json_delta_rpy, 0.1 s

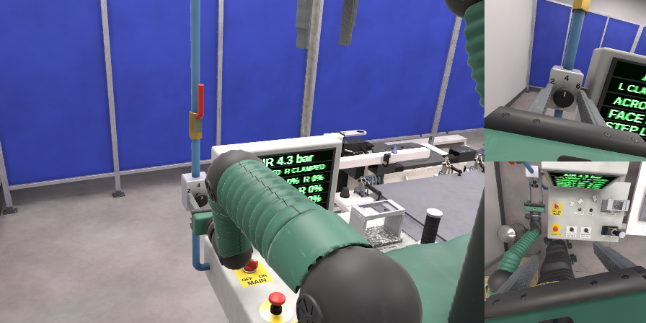R 484 -189 621, 0 0 -100, 0 -100 0, 110. L 753 -78 189, 96 -29 0, -29 -96 -3, 50. Camera -123 488 735, 72 -57 -39, -61 -79 4

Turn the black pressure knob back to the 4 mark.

{"right": {"position": {"x": -0.2, "y": -0.2, "z": 0.0}}, "left": {"position": {"x": -1.0, "y": 0.6, "z": -0.1}}}
